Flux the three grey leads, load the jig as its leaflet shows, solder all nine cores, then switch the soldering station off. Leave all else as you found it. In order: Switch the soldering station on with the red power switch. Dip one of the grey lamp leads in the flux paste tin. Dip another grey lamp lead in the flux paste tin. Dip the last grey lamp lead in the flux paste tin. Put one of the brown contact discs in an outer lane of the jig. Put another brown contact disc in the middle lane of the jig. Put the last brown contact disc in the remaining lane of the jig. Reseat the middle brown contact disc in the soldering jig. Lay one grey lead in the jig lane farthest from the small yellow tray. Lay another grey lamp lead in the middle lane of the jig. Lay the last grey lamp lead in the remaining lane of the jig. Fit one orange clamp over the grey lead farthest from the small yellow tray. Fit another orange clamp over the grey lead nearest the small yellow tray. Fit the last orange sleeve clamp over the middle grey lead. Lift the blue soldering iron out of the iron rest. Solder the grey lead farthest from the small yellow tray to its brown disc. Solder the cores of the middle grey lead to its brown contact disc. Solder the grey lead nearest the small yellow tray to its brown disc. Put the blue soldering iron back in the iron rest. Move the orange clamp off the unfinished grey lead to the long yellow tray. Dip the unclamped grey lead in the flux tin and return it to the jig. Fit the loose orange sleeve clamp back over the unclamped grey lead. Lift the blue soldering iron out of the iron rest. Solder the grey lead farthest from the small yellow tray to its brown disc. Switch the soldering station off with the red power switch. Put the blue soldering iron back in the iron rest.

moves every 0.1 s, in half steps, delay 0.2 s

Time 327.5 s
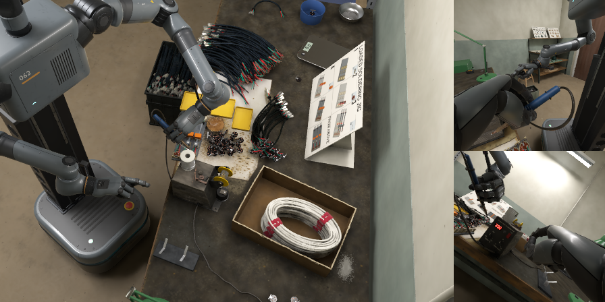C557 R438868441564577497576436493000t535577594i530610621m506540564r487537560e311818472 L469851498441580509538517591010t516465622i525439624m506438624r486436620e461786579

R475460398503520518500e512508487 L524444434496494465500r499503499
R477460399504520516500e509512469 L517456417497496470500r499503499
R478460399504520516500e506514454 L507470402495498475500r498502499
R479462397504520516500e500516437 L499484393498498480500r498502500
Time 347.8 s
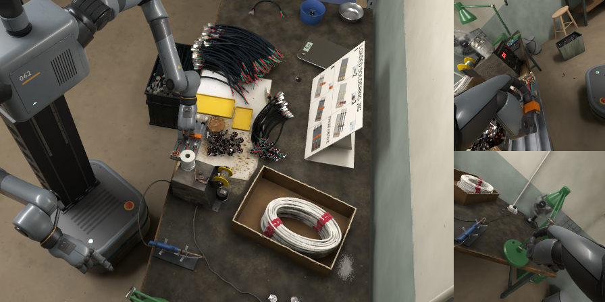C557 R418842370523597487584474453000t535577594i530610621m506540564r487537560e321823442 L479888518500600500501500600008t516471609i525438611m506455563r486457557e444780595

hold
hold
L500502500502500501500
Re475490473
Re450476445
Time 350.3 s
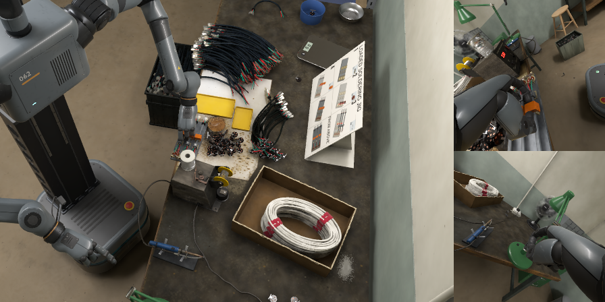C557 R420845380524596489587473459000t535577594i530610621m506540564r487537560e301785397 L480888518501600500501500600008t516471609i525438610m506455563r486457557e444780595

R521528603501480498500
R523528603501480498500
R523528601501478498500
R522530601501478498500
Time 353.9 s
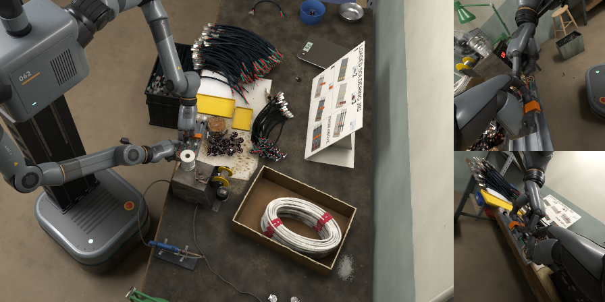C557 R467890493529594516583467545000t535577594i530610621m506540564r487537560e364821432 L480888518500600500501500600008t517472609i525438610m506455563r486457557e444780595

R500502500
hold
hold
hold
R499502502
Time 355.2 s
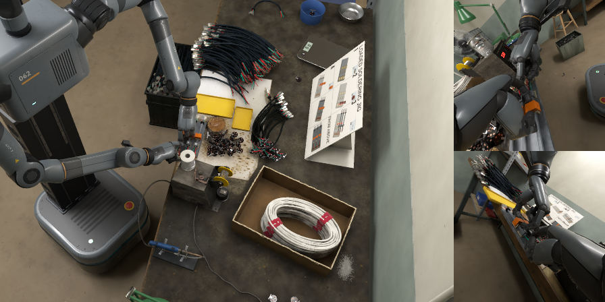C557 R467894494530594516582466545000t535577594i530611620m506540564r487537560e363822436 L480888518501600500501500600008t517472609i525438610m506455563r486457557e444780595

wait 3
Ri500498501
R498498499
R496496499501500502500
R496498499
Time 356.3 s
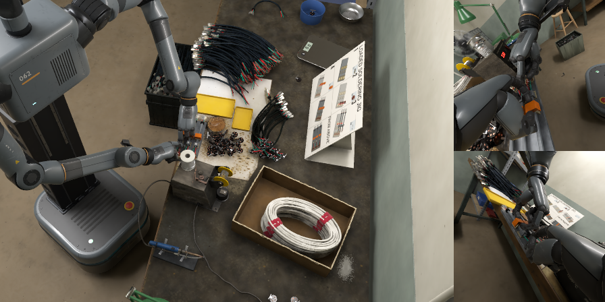C557 R466893494528594516583467545000t535577594i529609621m506540564r487537560e363821434 L480888518500600500501500600008t517472609i525438610m506455563r486457557e444780595

R500506500
R500500500
hold
hold
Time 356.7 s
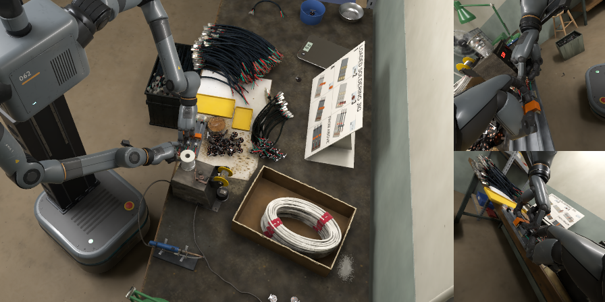C557 R467894494529594516583467545000t535577594i530610621m506540564r487537560e363821435 L480888518500600500501500600008t517472609i525438610m506455563r486457557e444780595

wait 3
Rm500500501
R501496498497498503500
R502490499493496508500
R502488499492496512500
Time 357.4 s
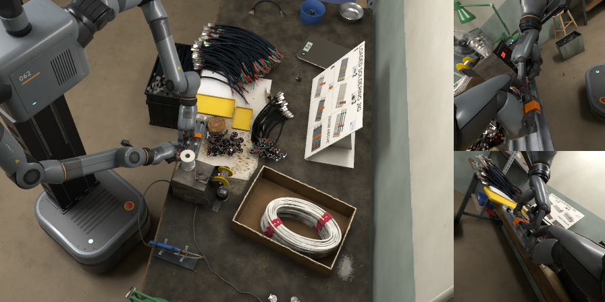C557 R466894494528595516583467545000t535577594i530610621m506540565r487537560e364821434 L480888518500600500501500600008t517472609i525438610m506455563r486457557e444780595

R502488499492496514500
R501488496491496516500m500500499
R501488496489496515500
R501494498493496510500
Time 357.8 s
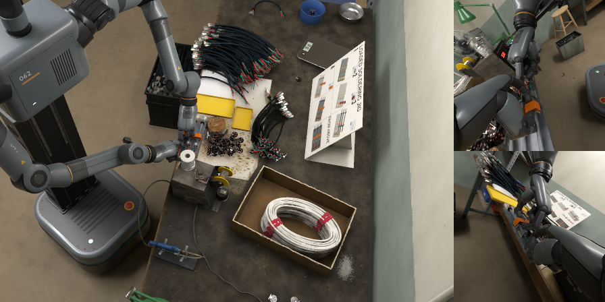C557 R467892494521597512584476549000t535577594i530610621m506540565r487537560e372816427 L480888518500600500501500600008t517472609i525438610m506455563r486457557e444780595

R500500500
R498504499499500502500
R500504500
R500504500
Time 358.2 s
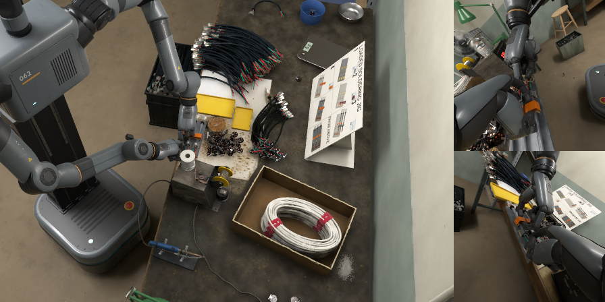C557 R466891493513599507584485552000t535577594i530610621m506540564r487537560e379810423 L480888518500600500501500600008t517472609i525438610m506455563r486457557e444780595

R500504500
R500504500
R500504500
hold
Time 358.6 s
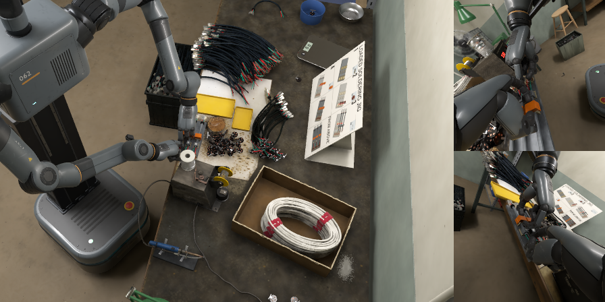C557 R466892493512599507584486552000t535577594i530610621m506540564r487537560e379810423 L480888518500600500501500600008t517472609i525438610m506455563r486457557e444780595

hold
R500506500
R500510500
R500512500 L500498500
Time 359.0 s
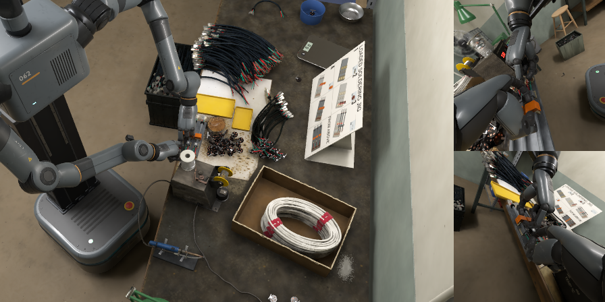C557 R466892493513599507584485552000t535577594i530610620m506540564r487537560e379811423 L480888518500600500501500600008t517472609i525438610m506455563r486457557e444780595

R500514500
R500514500i500498501 L500494500
R500514500 L500492500
L500490500
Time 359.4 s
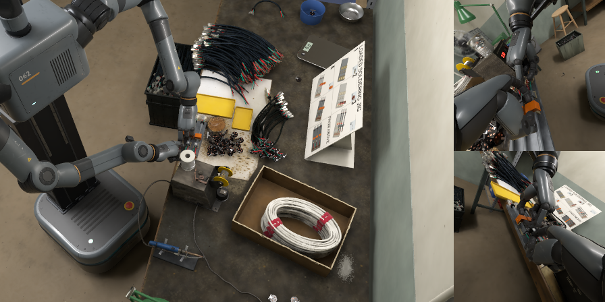C557 R466893493514599509584483552000t535577594i530611620m506540564r487537560e378812424 L480888518501600500501500600008t517472609i525438610m506455563r486457557e444780595

Ri500498501 L500486500
Ri500497501 L501484498
L500488500t506475485i498523485
hold
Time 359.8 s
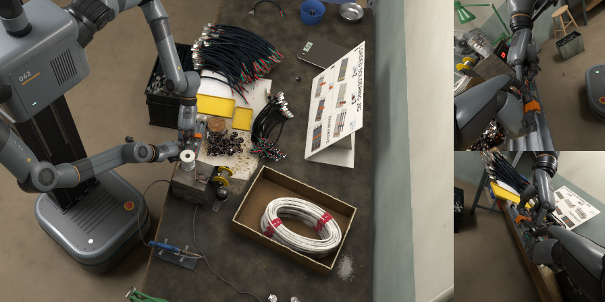C557 R466893493515598509584483552000t535577594i530611620m506540564r487537560e378812425 L480886518500600500501500600004t518469608i525440609m506455563r486457557e444778595

hold
Ri499495502
hold
Ri499494503
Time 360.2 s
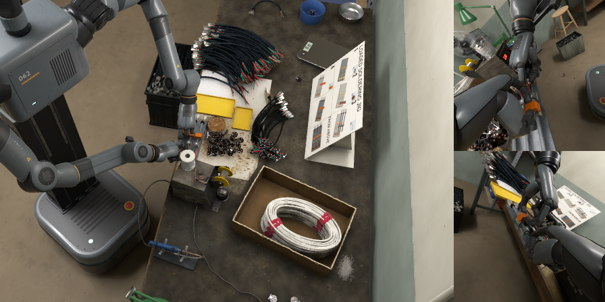C557 R467893493515599509584483552000t535577594i530612619m506540564r487537560e378812425 L480885518501600500501500600004t518468608i525440610m506455563r486457557e444778596

hold
Ri499493503
hold
hold
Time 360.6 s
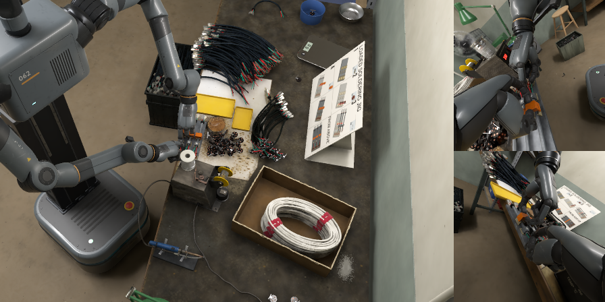C557 R467893493515599509584483552000t535577594i530612620m506540564r487537560e378812425 L480885518501600500501500600004t518468608i525440610m506455563r486457557e444778596

Ri499492503
hold
Ri499491503
hold
Ri499491503
Ri499491503
hold
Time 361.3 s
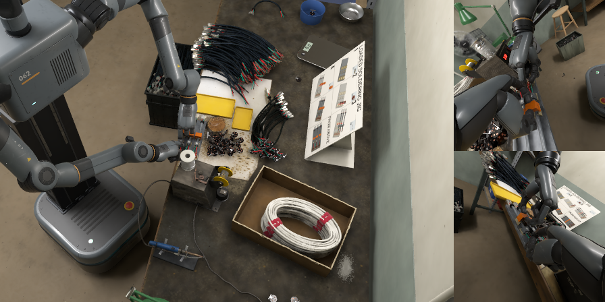C557 R467893493515598509584483552000t535577594i530611620m506540564r487537560e378812425 L479885518500600500501500600004t518468608i525440610m506455563r486457557e444778596

Ri499490503
hold
hold
hold
hold
Ri499490504
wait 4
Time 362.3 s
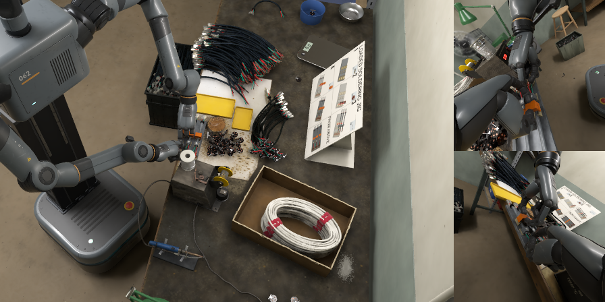C557 R467893493515598509584483552000t535577594i530610621m506540564r487537560e378812425 L479885518500600500501500600004t518468608i525440610m506455563r486457557e444778596

Ri499491503
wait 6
Ri499491502
hold
Ri499490503
Ri499490503
hold
hold
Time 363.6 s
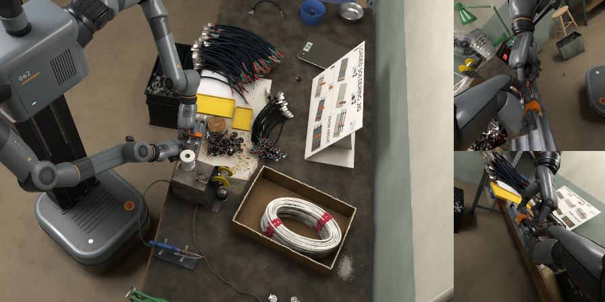C557 R467893494515598509584483552000t535577594i530610620m506540564r487537560e378812425 L479885518500600500501500600004t518468608i525440610m506455563r486457557e444778596

Ri499490503
Ri499489504
Lt505476485i498523483
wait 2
Ri499490503
hold
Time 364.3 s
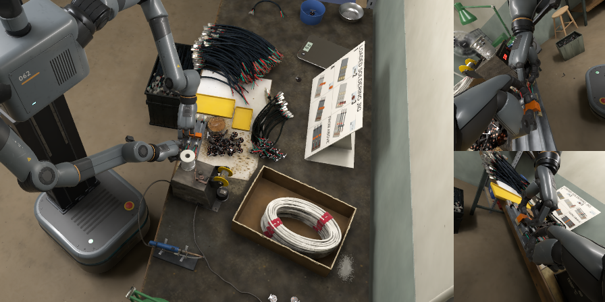C557 R467893494515598509584483552000t535577594i529610621m506540564r487537560e378812425 L479885518500600500501500600004t518468608i525440610m506455563r486457557e444778596

hold
hold
hold
hold
hold
hold
Ri499491503
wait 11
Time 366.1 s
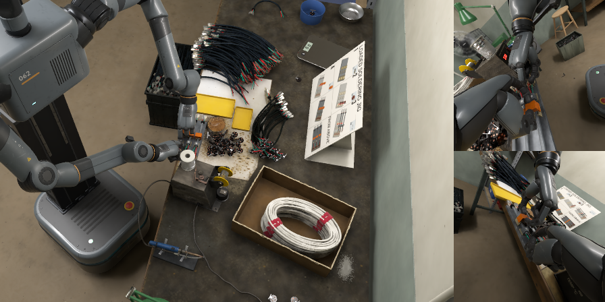C557 R467893494515598509584483552000t535577594i530610621m506540564r487537560e378812425 L479885518501600500501500600004t518468608i525440610m506455563r486457557e444778596

hold
hold
Ri499491503
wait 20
R497512495
R497496495 Lt504476485
R494478494
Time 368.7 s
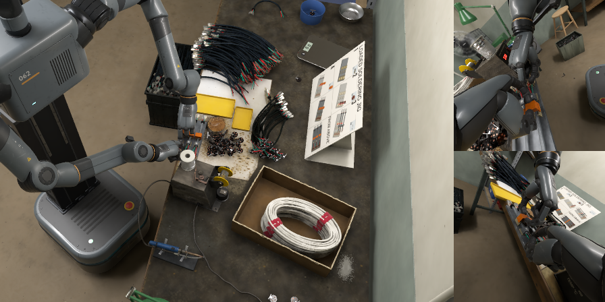C557 R467893493515598509584483552000t535577594i530610621m506540564r487537560e378812425 L479885518500600500501500600004t518468608i525440610m506455563r486457557e444778596

R478460491501508498500
R458448487505516489500i500495501e431520464 L500496500
R434444478507522483500i500499500 L500478500
R422442468508526480500i501507498 L503462505
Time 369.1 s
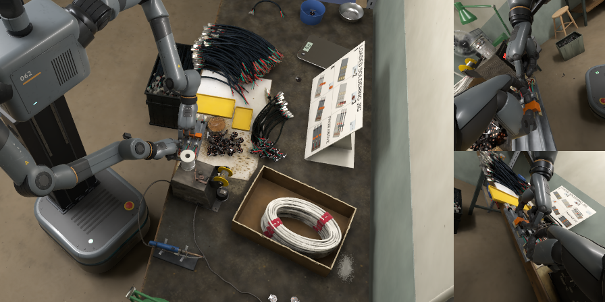C557 R462885492517598509586480547000t535577594i529601623m506540564r487537560e371813419 L480885518500600500501500600004t517468608i525440610m506455563r486457557e444778596

R415450457508526480500i501509497 L516460530
R414460447508526481500i501507498 L535466557500502500500
R424466435504526487500e362498500 L548482575
R439468421503524490500e388482491 L552494583500502500500
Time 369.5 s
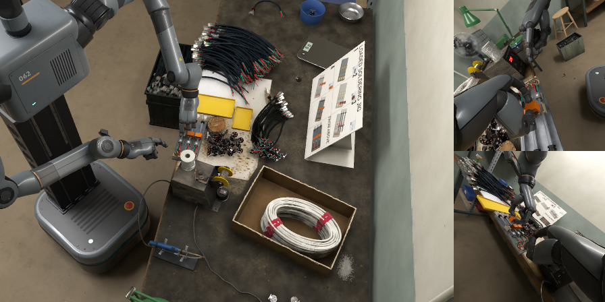C557 R445874483533594510589466528000t535577594i529609621m506540564r487537560e340819417 L483878524501600500501500600004t517468608i525440610m506455563r486457557e445769598

R457470409501522496500e416472481 L552500585500502500500
R470472401500522500500e438466471 L552502583500504500500
R479472397501522502500e454464465 L551514580
R483472397501520504500e461462463 L545524572502502501500
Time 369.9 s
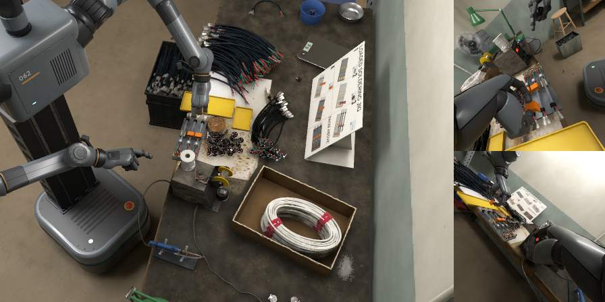C557 R435867465537593505592462513000t535577594i530610621m506540564r487537560e321813413 L495877541501600500503500600004t517468608i525440610m506455563r486457557e441770600

R483474397501520504500e465458464 L531534549502502501500
R483474397499520504500e468456467 L516538524
R483474399499520504500e470456468 L504526507
R483472399501522502500e472454468
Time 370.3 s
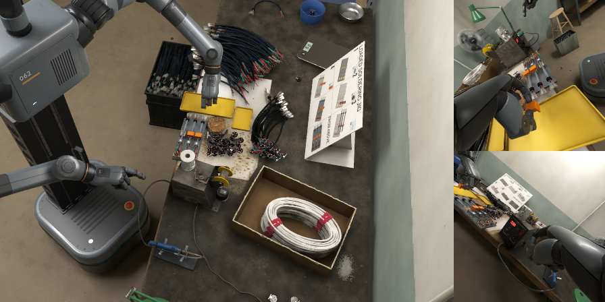C557 R431861442535594501594465499000t535577594i530610621m506540564r487537560e313804405 L502883552501600500505500600004t517468608i525440610m506455563r486457557e442779597

R483472399501522502500
R483472399499520504500
R483474397499520504500
R483472397499520504500
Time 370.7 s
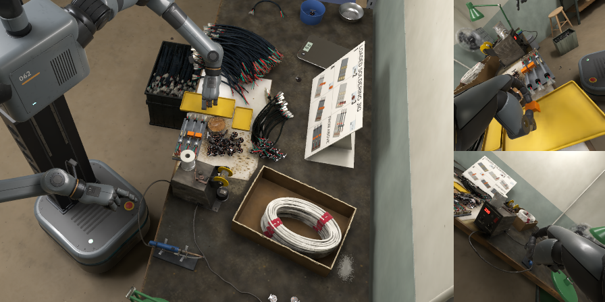C557 R428856423533594497593467485000t535577594i530610621m506540564r487537560e309797400 L502884552501600500505500600004t517468608i525440610m506455563r486457557e442779596

R483474399501520504500
R483472399501520504500e489446476
R483472399499520504500e492446477
R483472397499520504500e493448481
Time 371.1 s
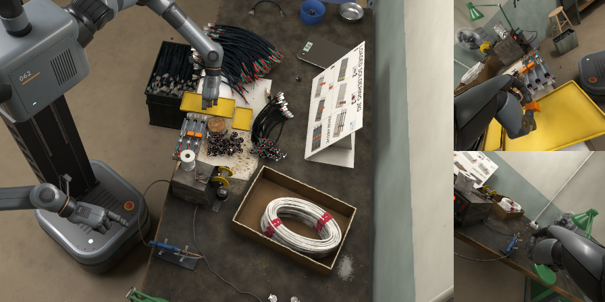C557 R423850399528596492591471470000t535577594i530610621m506540564r487537560e304783394 L502884552501600500505500600004t517468608i525440610m506455563r486457557e442779596

R483474399499520504500e496452484
R483474405499520504500e498456485
R488478423499516502500
R490484443499512502500
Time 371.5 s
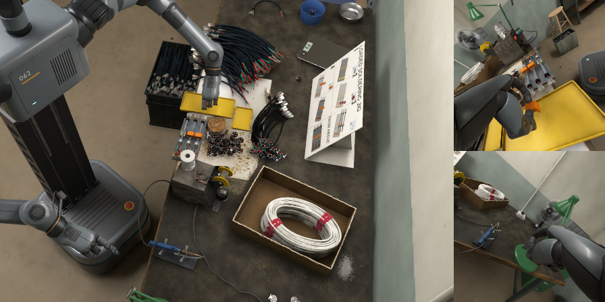C557 R419844377524596488586473457000t535577594i530610621m506540564r487537560e303772390 L502884552501600500505500600004t517468608i525440610m506455563r486457557e442779596

R495490469
R499496491500502500500
R500500500
hold
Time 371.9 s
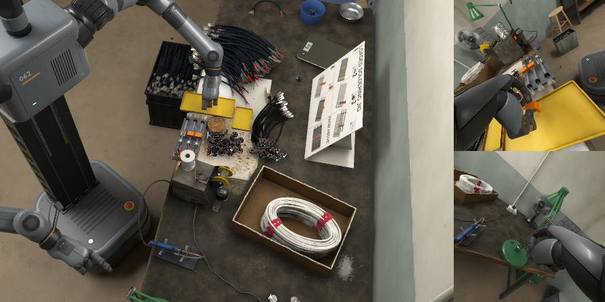C557 R418842369523596487584474453000t535577594i530610621m506540564r487537560e303769389 L502884552501600500505500600004t517468608i525440610m506455563r486457557e442779596

L500502500
L499508502496498501500
L497514503491494501500
L497518503489494501500
L497520503489494501500
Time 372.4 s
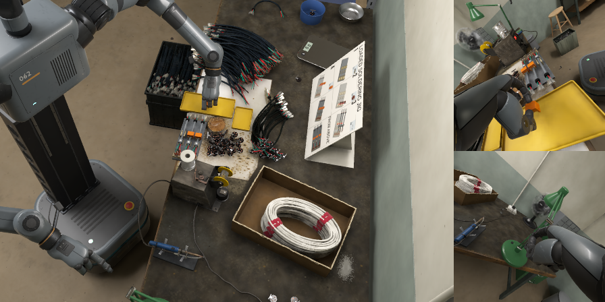C557 R418842369523596487584474453000t535577594i530610621m506540564r487537560e303769389 L502885553501600499504501600004t517468608i525440610m506455563r486457557e441780596

L498516499
L501512498
hold
hold
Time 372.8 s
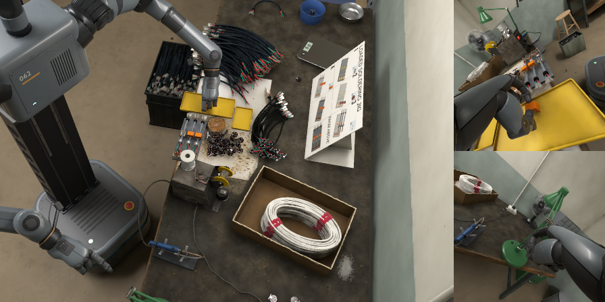C557 R418842369523596487584474453000t535577594i530610621m506540564r487537560e303769389 L502889553500600492500508600004t517468608i525440610m506455563r486457557e440786594

L498502501
hold
Lt504481490i499518488
Lt501493497i499507496
Lt500501500i500499500
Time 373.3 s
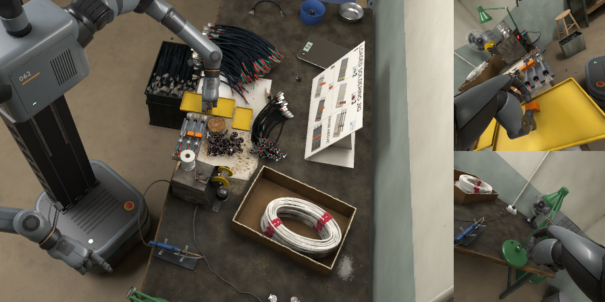C557 R418842369523596487584474453000t535577594i530610621m506540564r487537560e303769389 L501889553500600492500508600004t517468608i525440610m506455563r486457557e439786594

Lt500502500
Li500498500
Lt500503500i500498500
Lt501506500i501494500m500500502r500501501
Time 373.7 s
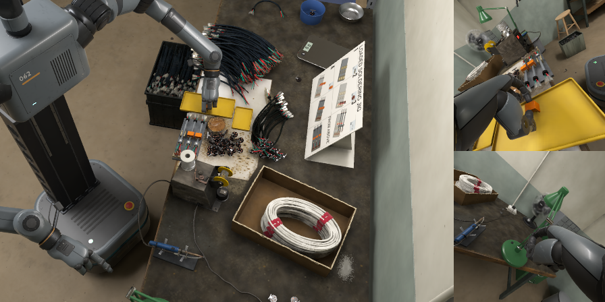C557 R418842369523596487584474453000t535577594i530610621m506540564r487537560e303769389 L501889553500600492500508600006t516470608i525439610m506455563r486457557e439786594

Lt501505500i501495499m500501505r500501505
Lt501501500i500497499m500500506
Li500500499m500500506r500501505
L500496500m500500506r500501505
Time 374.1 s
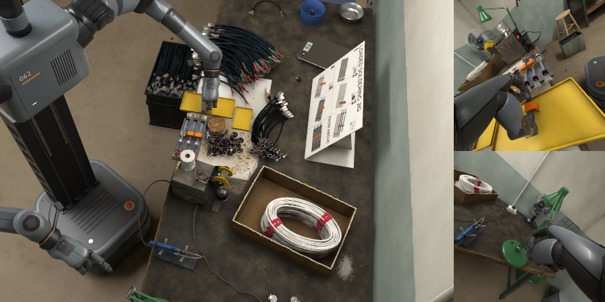C557 R418842369523596487584474453000t535577594i530610621m506540564r487537560e303769389 L501889553500600492500508600013t517475608i526433609m506456568r487458560e439786594

L500480500m500501505r500501504
L498464493r500501503
L484458464
L468466434502500499500m500500501
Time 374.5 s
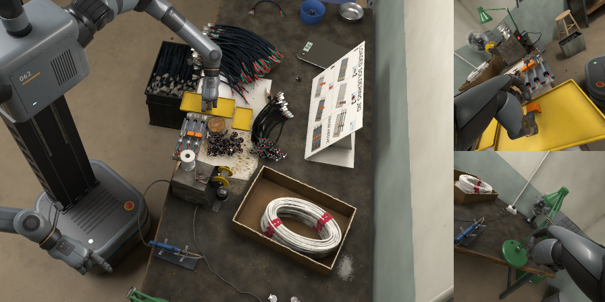C557 R418842369523596487584474453000t535577594i530610621m506540564r487537560e303769389 L501887553500600492500508600012t517474608i526434609m506456574r487459565e439785595

L457480414504500499500r500500501e509460511
L453494406504500499500
L454500404504500499500
L454500404504500501500
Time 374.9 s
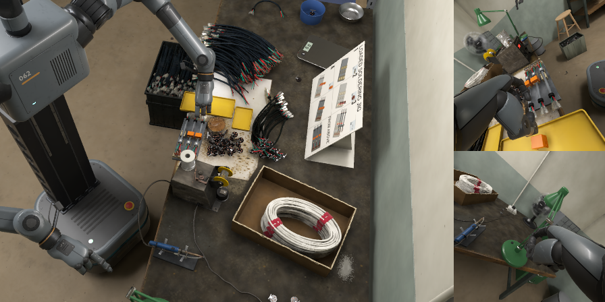C557 R418842369523596487584474453000t535577594i530610621m506540564r487537560e303769389 L492881536500600495500505600011t517473608i526434609m506456575r487460567e440776598

L453500406504500501500
L455500409504500499500
L463500424
L473498446502500501500
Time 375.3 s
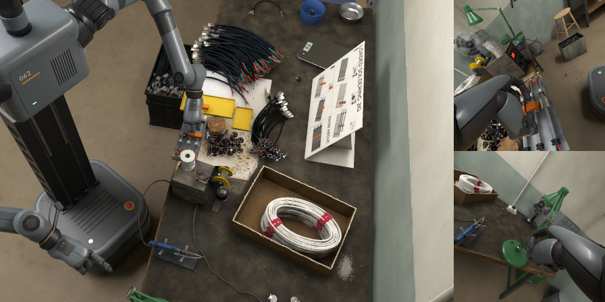C557 R418842369523596487584474453000t535577594i530610621m506540564r487537560e303769390 L482882516500600499500501600011t517473608i526434609m506456575r487460567e448774595

L485500473
hold
hold
hold
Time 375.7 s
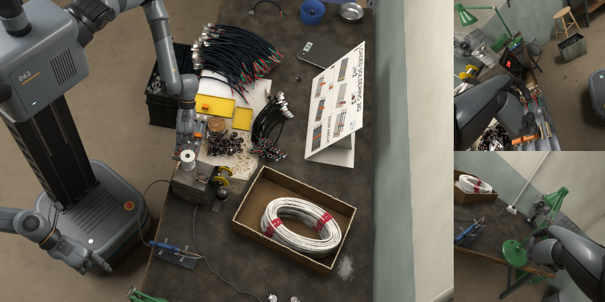C557 R418842369523596487584474453000t535577594i530610621m506540564r487537560e303769390 L478881509500600500500500600011t517473608i526434609m506456575r487460567e447779594

hold
hold
L502496486
L504494468
L505492457
